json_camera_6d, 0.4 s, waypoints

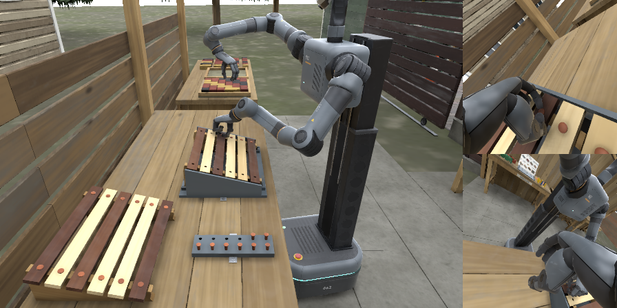R -9 -423 1677, 1 89 46, 87 22 -44, 43, tips 17 17 124, 26 77 125, 6 76 125, -15 77 121. L -54 -89 1487, -23 86 46, 83 42 -37, 2, tips 17 -31 107, 25 -55 109, 6 -44 67, -13 -41 60. Base. Camera 702, -1 -88 -47
{"right": {"position": [-0.009, -0.423, 1.677], "rotation": [0.495, -0.406, 0.768, 0.869, 0.219, -0.444], "gripper": 0.043, "thumb": [0.017, 0.017, 0.124], "index": [0.026, 0.077, 0.125], "middle": [0.006, 0.076, 0.125], "ring": [-0.015, 0.077, 0.121]}, "left": {"position": [-0.054, -0.089, 1.487], "rotation": [0.510, -0.298, 0.807, 0.829, 0.421, -0.369], "gripper": 0.002, "thumb": [0.017, -0.031, 0.107], "index": [0.025, -0.055, 0.109], "middle": [0.006, -0.044, 0.067], "ring": [-0.013, -0.041, 0.060]}, "base": [0.000, 0.000, 0.000]}

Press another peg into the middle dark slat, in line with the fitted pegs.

{"right": {"position": [-0.011, -0.422, 1.678], "rotation": [0.495, -0.407, 0.768, 0.869, 0.218, -0.444], "gripper": 0.043, "thumb": [0.017, 0.017, 0.124], "index": [0.026, 0.077, 0.125], "middle": [0.006, 0.076, 0.124], "ring": [-0.015, 0.076, 0.121]}, "left": {"position": [-0.054, -0.089, 1.486], "rotation": [0.510, -0.296, 0.808, 0.830, 0.417, -0.370], "gripper": 0.004, "thumb": [0.017, -0.029, 0.107], "index": [0.025, -0.057, 0.109], "middle": [0.006, -0.044, 0.067], "ring": [-0.013, -0.041, 0.060]}, "base": [0.000, 0.000, 0.000]}
